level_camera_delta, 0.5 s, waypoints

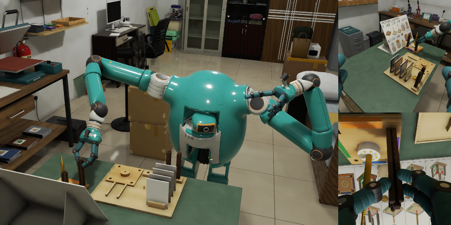R -326 742 1146, -21 74 -64, 95 -1 -32, 9, tips 0 -13 144, 12 11 146, -12 14 146. L 360 459 1158, -90 29 -33, -35 -3 94, 126, tips 0 75 145, 12 -74 147, -12 -74 147. Base. Camera 873, 2 40 92, 100 -4 0

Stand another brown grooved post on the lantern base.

R499499501501501500504t500497500i500503500m500503500 L500499500 B500500500
